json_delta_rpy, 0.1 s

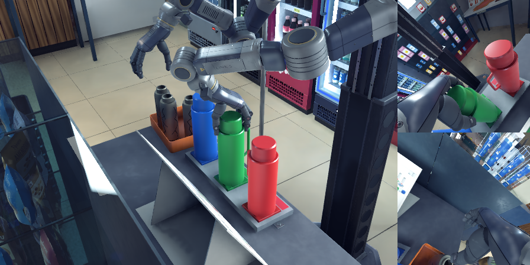R 464 -394 301, 0 0 -100, 98 -18 0, 79, tips 15 0 124, 21 93 125, 4 93 125, -12 94 121, -27 92 108. L 404 -95 206, 1 -1 -100, 92 -39 1, 67, tips 16 -6 125, 22 -89 125, 4 -88 125, -12 -82 121, -27 -84 109. Base. Camera 1020 658 844, -46 -69 -55, -81 59 -6

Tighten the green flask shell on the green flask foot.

{"right": {"position": {"x": -0.1, "y": -0.3, "z": -0.1}, "grip": 0.81}, "left": {"position": {"x": 0.1, "y": -0.7, "z": -0.2}, "rotation": {"roll": 0.4, "pitch": 0.0, "yaw": -1.9}, "grip": 0.55}}
